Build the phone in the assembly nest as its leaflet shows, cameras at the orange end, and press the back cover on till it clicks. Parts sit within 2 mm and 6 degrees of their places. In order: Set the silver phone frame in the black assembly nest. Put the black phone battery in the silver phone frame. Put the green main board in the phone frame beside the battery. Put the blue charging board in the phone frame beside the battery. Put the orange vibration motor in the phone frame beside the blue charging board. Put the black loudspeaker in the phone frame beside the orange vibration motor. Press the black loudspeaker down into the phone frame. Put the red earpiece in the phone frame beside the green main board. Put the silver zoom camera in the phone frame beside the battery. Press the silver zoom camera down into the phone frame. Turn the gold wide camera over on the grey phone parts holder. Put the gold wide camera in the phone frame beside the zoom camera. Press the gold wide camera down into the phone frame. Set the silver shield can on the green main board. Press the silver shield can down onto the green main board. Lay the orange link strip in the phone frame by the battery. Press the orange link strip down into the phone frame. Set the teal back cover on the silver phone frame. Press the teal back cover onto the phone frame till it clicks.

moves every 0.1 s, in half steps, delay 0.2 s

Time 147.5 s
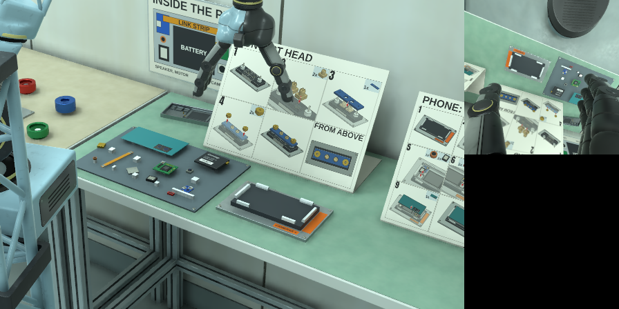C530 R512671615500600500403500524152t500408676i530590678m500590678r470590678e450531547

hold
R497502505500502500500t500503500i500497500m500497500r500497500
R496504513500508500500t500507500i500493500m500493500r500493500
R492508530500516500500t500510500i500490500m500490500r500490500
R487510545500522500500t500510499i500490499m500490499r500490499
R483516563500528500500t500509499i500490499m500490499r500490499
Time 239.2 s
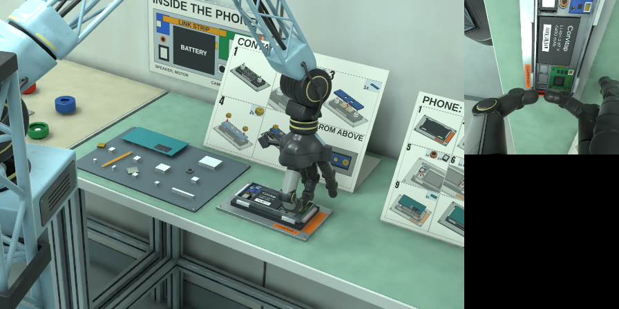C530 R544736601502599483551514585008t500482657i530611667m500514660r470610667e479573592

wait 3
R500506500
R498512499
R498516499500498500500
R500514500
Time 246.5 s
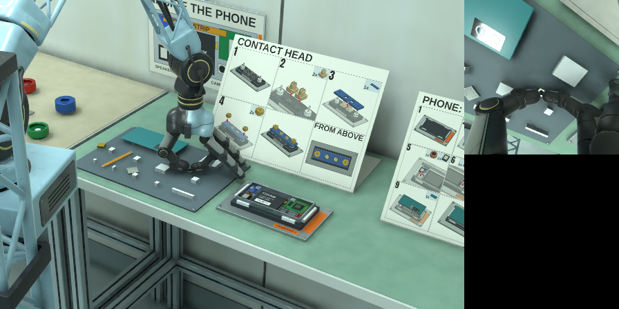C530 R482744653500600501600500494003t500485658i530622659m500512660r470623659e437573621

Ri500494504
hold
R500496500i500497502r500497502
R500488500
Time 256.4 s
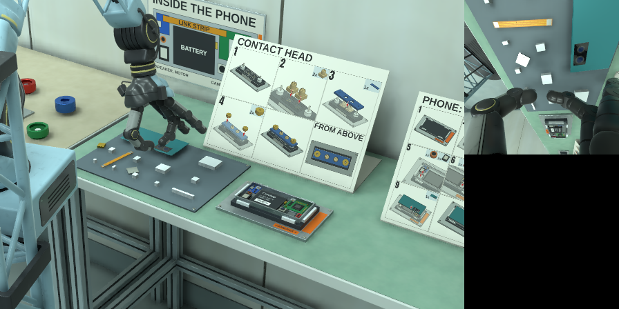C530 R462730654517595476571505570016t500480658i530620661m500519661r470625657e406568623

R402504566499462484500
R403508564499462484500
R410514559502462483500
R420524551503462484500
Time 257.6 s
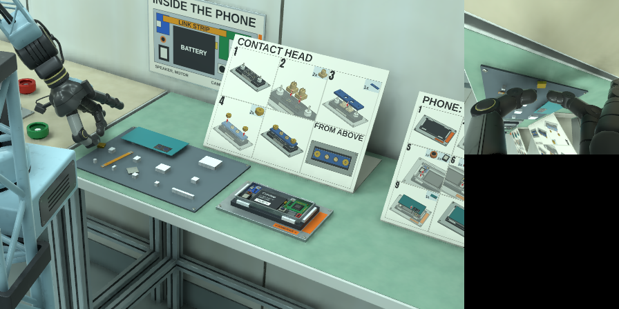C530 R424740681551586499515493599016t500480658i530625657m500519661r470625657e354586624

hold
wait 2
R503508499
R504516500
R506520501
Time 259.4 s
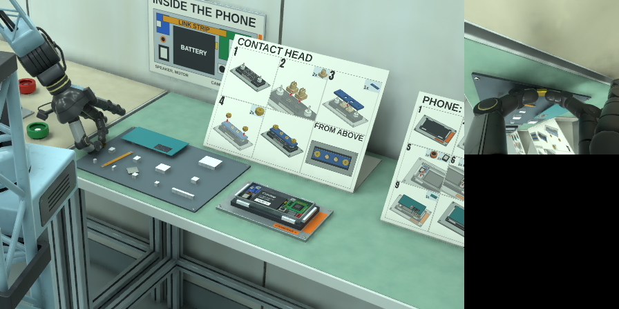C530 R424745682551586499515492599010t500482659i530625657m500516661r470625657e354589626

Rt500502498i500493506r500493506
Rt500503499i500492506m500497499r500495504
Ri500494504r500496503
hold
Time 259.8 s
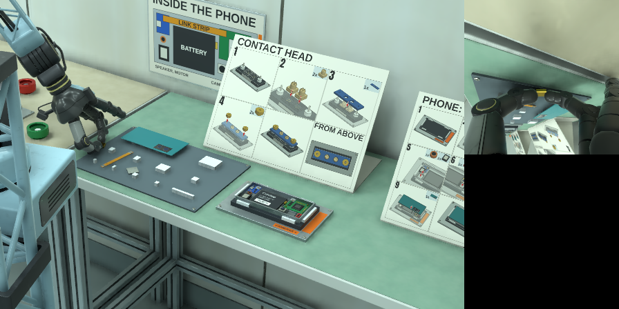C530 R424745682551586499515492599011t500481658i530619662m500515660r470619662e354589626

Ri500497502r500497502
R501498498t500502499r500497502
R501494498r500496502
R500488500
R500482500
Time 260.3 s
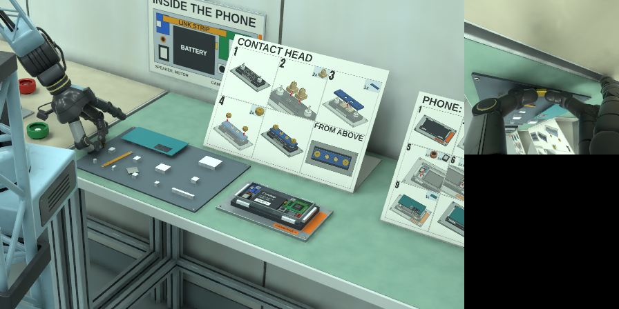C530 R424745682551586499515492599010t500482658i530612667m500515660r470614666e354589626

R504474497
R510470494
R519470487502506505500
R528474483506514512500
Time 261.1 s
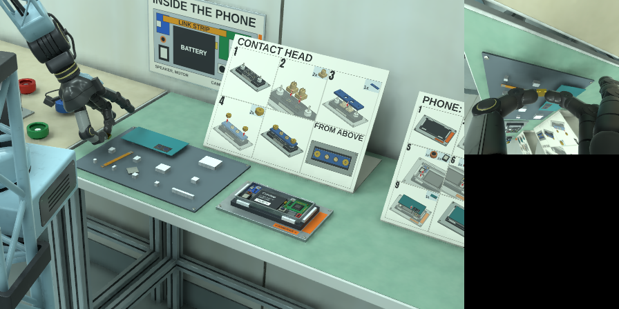C530 R429736679546589498522491597010t500482658i530611667m500515660r470611667e364578624

R532494480517534528500
R531496482519532525500
R531496482520532523500
R527498482521530521500
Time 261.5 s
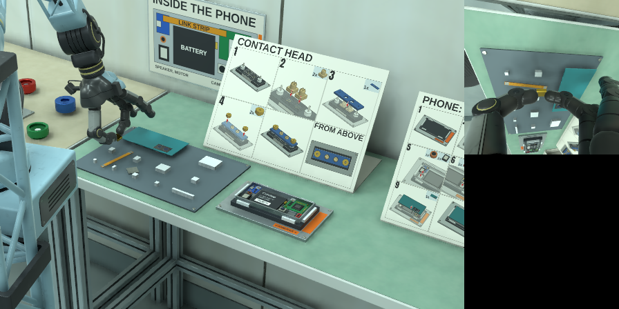C530 R437734673526597501550486585010t500482658i530611667m500515660r470611667e388568622

R524500483520528518500
R524498483519524516500
R523500484519524516500
R523500484520524514500
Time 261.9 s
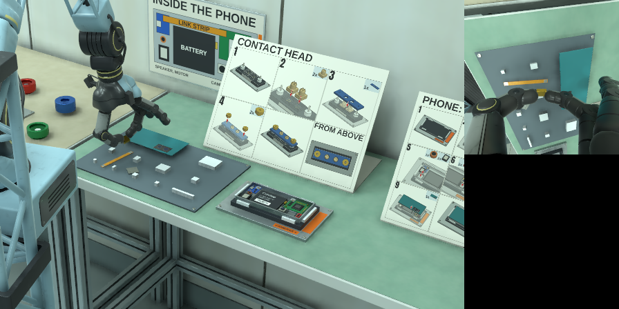C530 R442734670514599511569483570010t500482658i530611667m500515660r470611667e408561618

R523500484520524514500
R521500484519524511500
R521500484519524511500
R521502484522524510500
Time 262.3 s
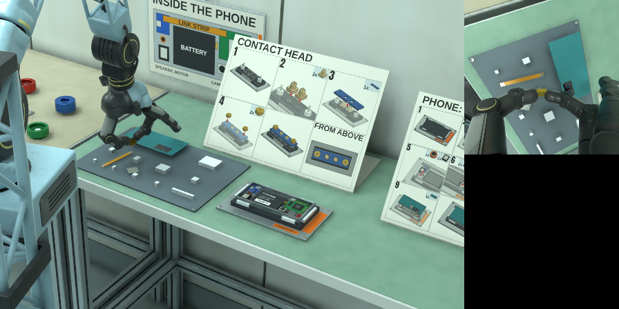C530 R446734667507597522582481555010t500482658i530611667m500515660r470611667e427558612

R525502481526528510500e602508458
R526502477529530509500e591514464
R526504477533534509500e584522467
R531506473539540507500e591536473
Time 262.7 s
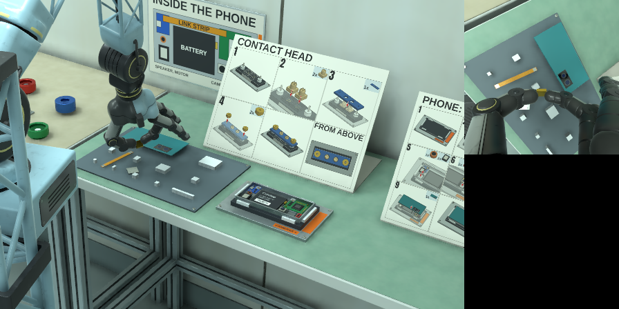C530 R451734664507593535591480535010t500482658i530611667m500515660r470611667e446559604

R534508470541544506500e594550481
R534510472543544503500e586564497
R530512474543542498500
R524514478540542495500e543586540
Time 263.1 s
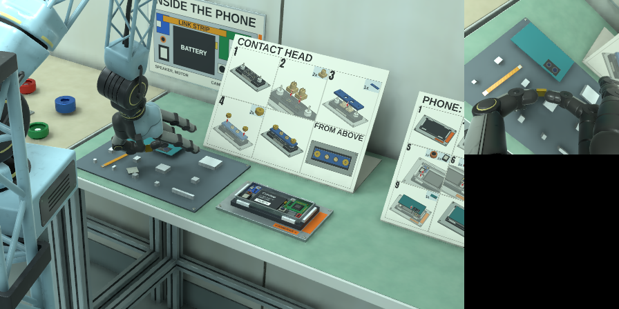C530 R457734659515582555598480503010t500482658i530611667m500515660r470611667e463565599

R520514481539540492500e500588573
R513516486536536490500e484590583
R509516491529532490500e490592571
R508514493522524491500
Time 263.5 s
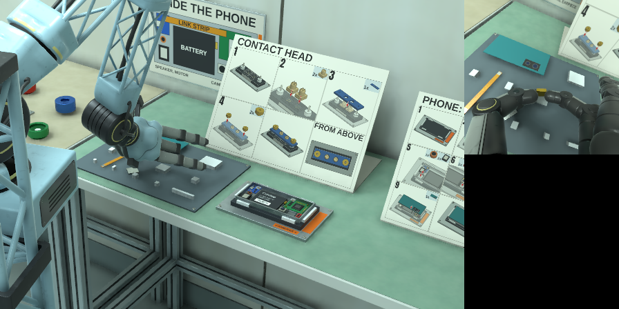C530 R464736655535564568593482469010t500482658i530611667m500515660r470611667e471580606

R503510495512516493500
R498506499506508496500
hold
R500502500501500498500
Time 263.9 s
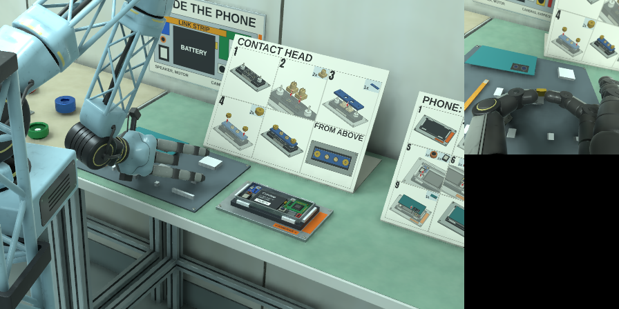C530 R466738653550551570585484451010t500482658i530611667m500515660r470611667e471594615

hold
hold
hold
hold
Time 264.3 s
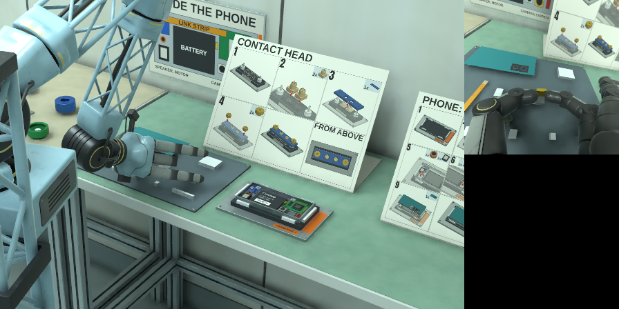C530 R465738653551550570585483450010t500482658i530611667m500515661r470611667e470596617

R500504500506500496500
R498506499512500494500
R497508501512500494500
R497510501509500495500
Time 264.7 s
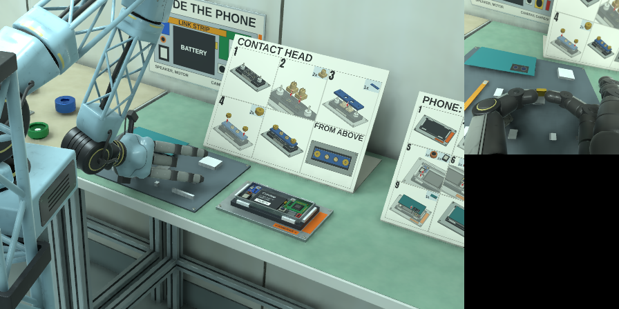C530 R465739653552547571584483449010t500482658i530611667m500515661r470611667e470597617

R500512500506500496500
R500512500
R500508500
R500506500
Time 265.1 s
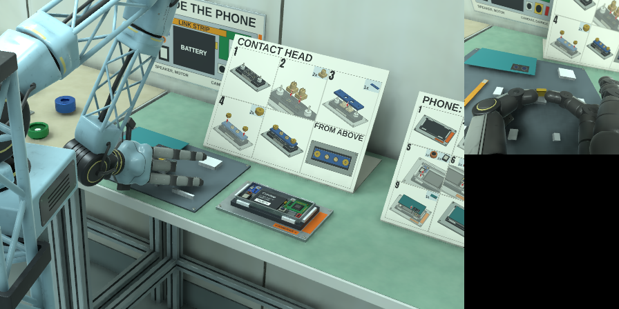C530 R465740653553542573584484448010t500482658i530611667m500515661r470611667e471605620

R500504500
hold
hold
Rm500497499r500500501
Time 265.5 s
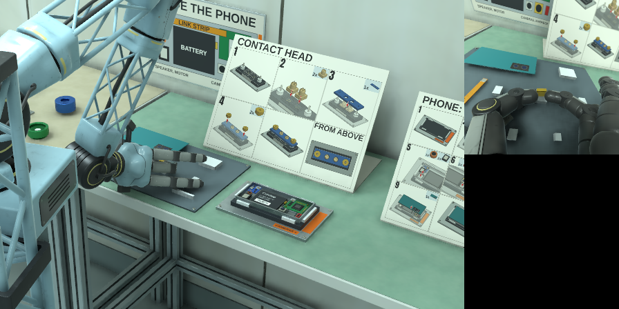C530 R465742653553541574584484448010t500482658i530611667m500515661r470611667e471607621

Rt500501500m500499500r500500501
Rt500499500m500501500r500499500
Rr500499500
Rt500498500m500501500
Rm500502500
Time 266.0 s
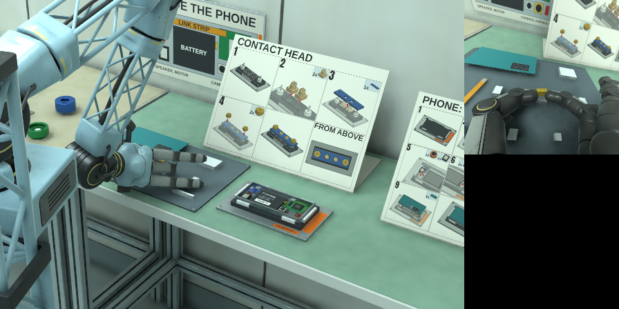C530 R465742653553541574584484448010t500482658i530611667m500516661r470611668e471607621

Rt500495500m500504500
Rt500492501i500504497m500506500r500505497
Rt500491501i500509494r500509494
Rt500492501i500511492r500510492
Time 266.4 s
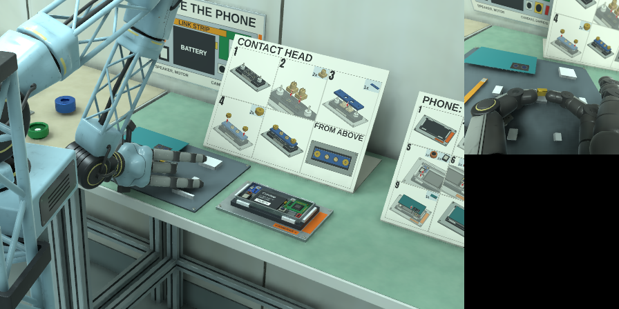C530 R465742653553541574584484448014t500480657i530611667m500518661r470610667e471607621

Ri500508493r500509493
Rt500497500i500504496m500501499r500506495
Rt500502500i500503497m500500499r500504497
Rt500504500i500503497
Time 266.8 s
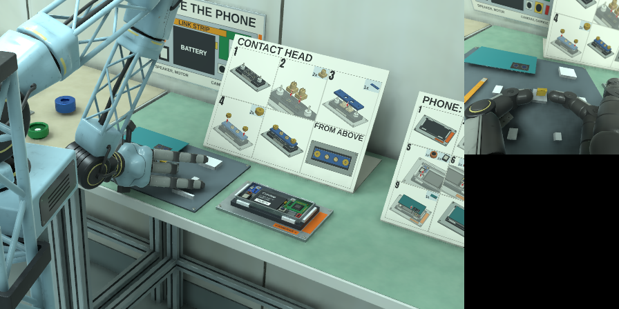C530 R465742653553542574584484448026t500473658i530621661m500522661r470619661e471607621

Ri500503497r500501499
R500496500i500503497
R500490500i500503497
R500482500495500502500i500503497
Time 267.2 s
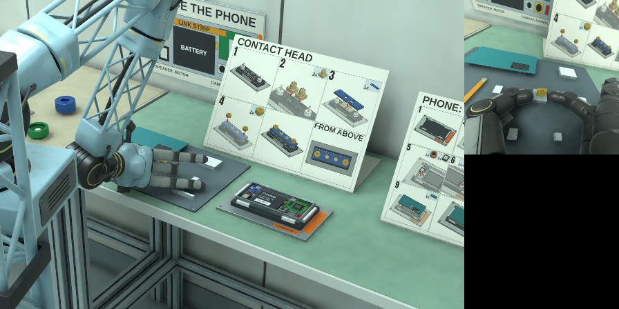C530 R465742653553542574584484448025t500474658i530619662m500522660r470624657e471607621

R500480500488500507500i500503497
R502478501475502515500e522414440
R502480501463504522500i500505496e543398405
R504482502457504526500e544398395
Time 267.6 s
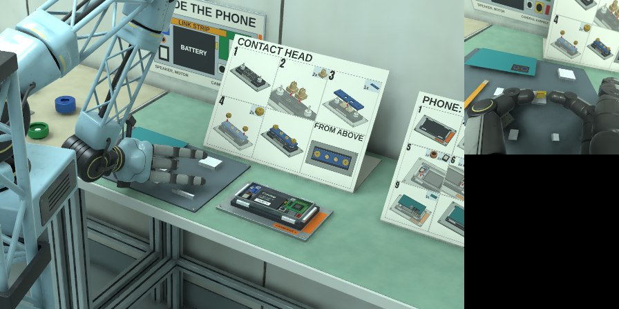C530 R465740653553544573584483449024t500475658i530617664m500522660r470624657e471601619

R501486503458502527500e530412406
R500490504459502525500i500505496e517426422
R501492503459502525500i500505496e494430444
R500492504461502526500
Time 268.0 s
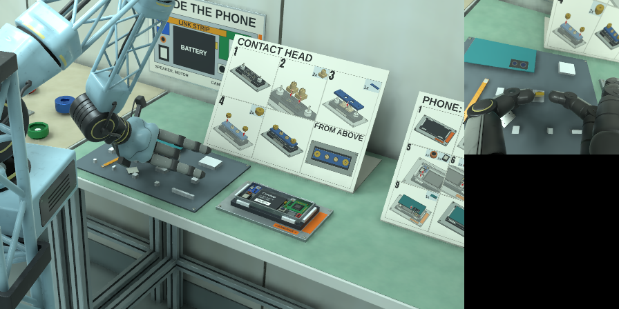C530 R465736653546570555585483451024t500475658i530620661m500522660r470625657e478582601

R499492506470502521500
R499494506477500516500i500502498
R501496503480500515500
R502496501481502513500
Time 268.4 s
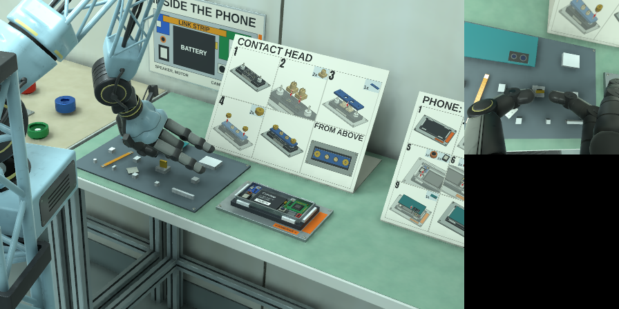C530 R465736654534587534587484453024t500475658i530623659m500522660r470625657e473569594

R499496502481502511500
R500498504481502511500i500503497e464486516
R502498505481502511500e488498506
R503498504482500509500
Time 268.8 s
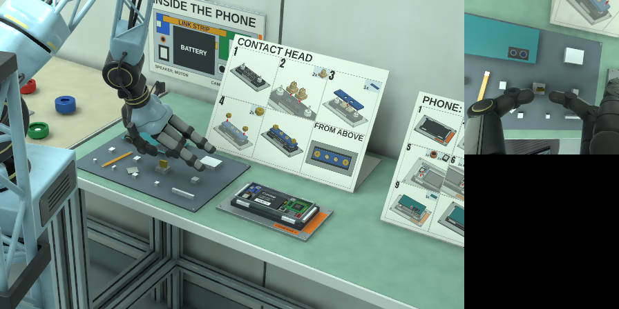C530 R465735653527593523588486454024t500475658i530623659m500522660r470625657e464563596

R501498503482500509500e534518490
R501500503479502512500t500502500i500502498m500498500e562532481
R504502502472504517500t500501500m500499500e591556473
R504502502465502521500t500502499i500499500m500497499r500496504e598574476
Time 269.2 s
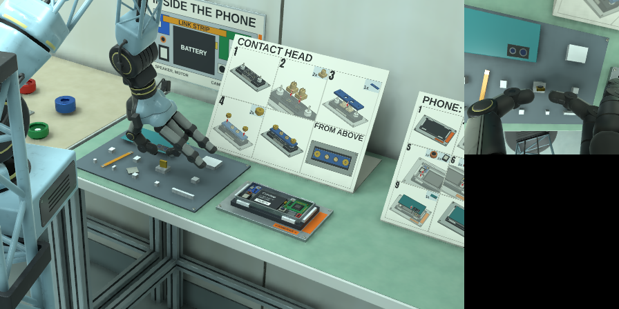C530 R465735654520597510589486456024t500475658i530622659m500522660r470625657e465564596

R501502503463502522500t500501500i500503497m500498500r500501500
R501502503463502522500m500499500r500501500
R503504504457504526500t500501499i500503497m500498499r500499501
R505504504450504529500t500501500i500505495m500499500r500500499
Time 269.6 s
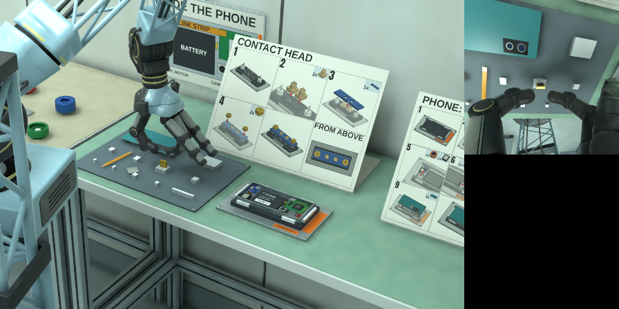C530 R465735654507599487589488457020t500476658i530619662m500520660r470623658e481577592

R505504504456504528500i500504496
R501504503469502518500t500501500i500503497m500498500r500497502
R501502498485500508500t500502500i500506495m500500501r500503497
R501502498495500502500t500501500i500505495m500498500r500504496
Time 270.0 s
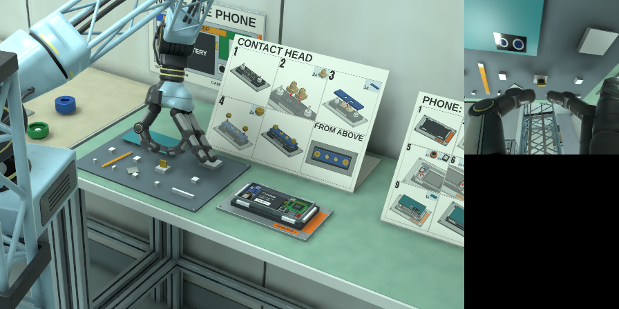C530 R465735655488590458590492457018t500477657i530619662m500519659r470622660e490595598

Ri500506494m500500501r500507494
Rm500501500r500505496
Rt500501500m500501500r500505496
Rr500503497
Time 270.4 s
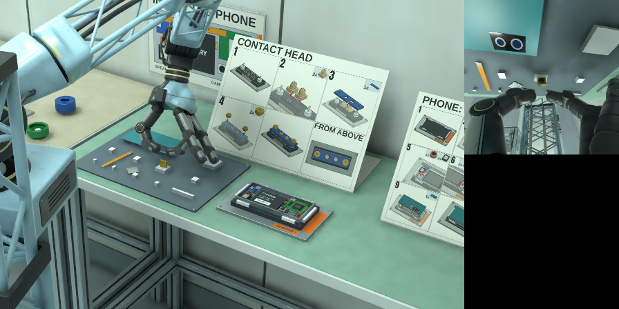C530 R465735654484587452590493457016t500478658i530622659m500518660r470619662e490600600

Ri500501500
Rr500502498
Rr500504497
hold
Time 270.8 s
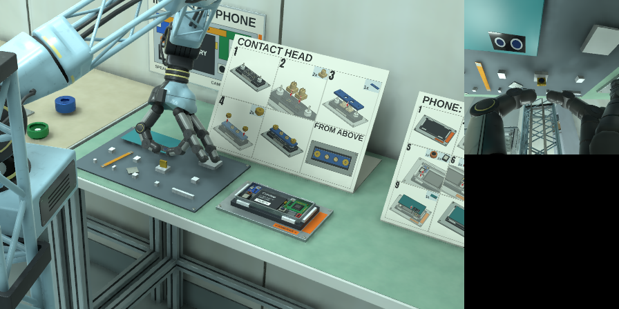C530 R465735654485587452590493457016t500479658i530625656m500519660r470622659e490600600

Rr500502498
R500502500497496496500
R500504500495490491500
R499508502494488490500
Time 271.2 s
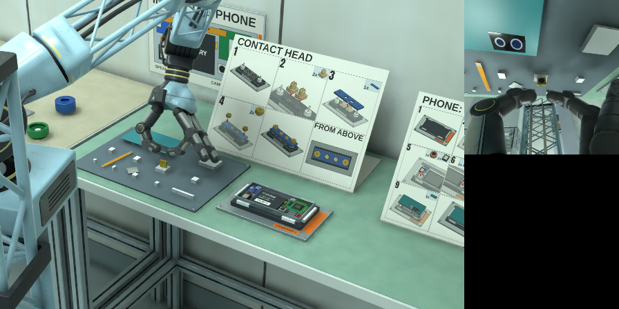C530 R466735654485587452590492458016t500479658i530625657m500519660r470625657e490600600

R500510500495490491500
R500514500498494495500
R500516500
R500514500
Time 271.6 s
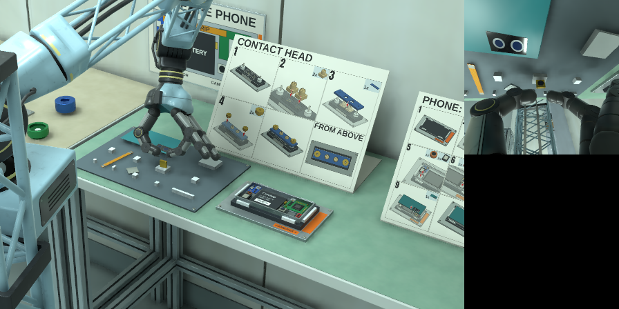C530 R466737654493585448592486464016t500479658i530625657m500519660r470625657e486601605

R500510500
R500504500
R500502500
Rm500499500
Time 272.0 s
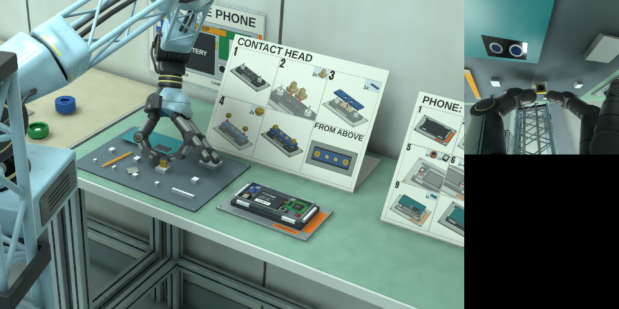C530 R466740654494585448593485465016t500479658i530625657m500519660r470625657e486602606

Rt500504500m500496500
Rt500505500m500495500
Rm500495500
Rt500501500m500499500
Rt500500499i500499501m500497498r500498502
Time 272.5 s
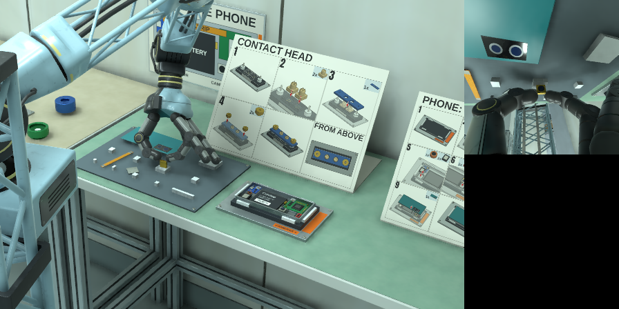C530 R466740654494585448593485465011t500482658i530625657m500516660r470625657e486602606

Ri500496504r500494505
Rt500501499i500494505m500496498r500493506
Rt500502499i500494505r500494505
Ri500496504r500493505
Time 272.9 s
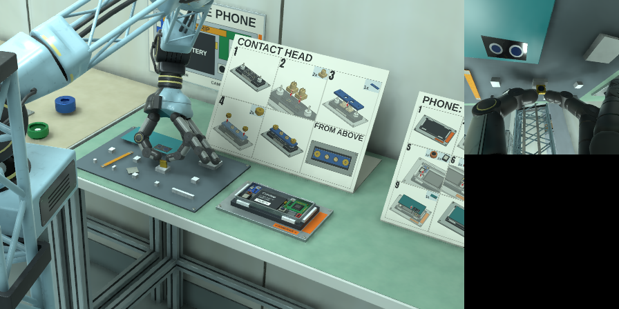C530 R466740654494585448593485465011t500481658i530623659m500515660r470622660e486602606

Ri500495504
Ri500497502r500495503
R500498500i500499501r500496502
R500494500
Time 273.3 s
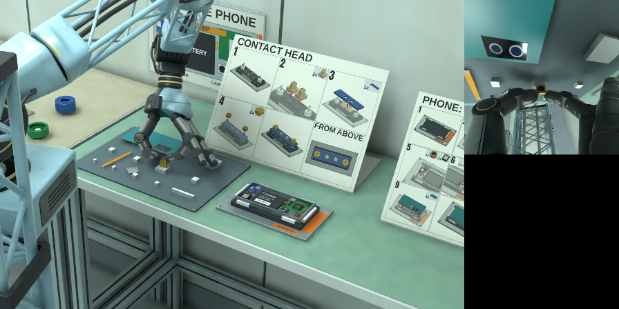C530 R466740654494585448593485465011t500481658i530618663m500515660r470614665e486602606

R498492499509498495500
R497492496521498488500
R497494492538500481500e509434449
R497496492551500476500e506418436
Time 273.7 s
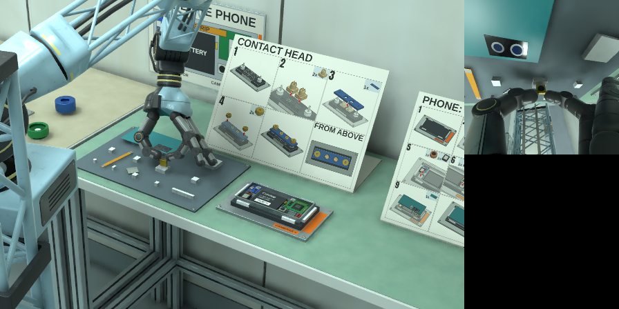C530 R466739654495587450593485465011t500481658i530616665m500515660r470610667e486601605

R498498490554500475500
R493498492544500481500
R491500496534500485500
R498500495531500486500
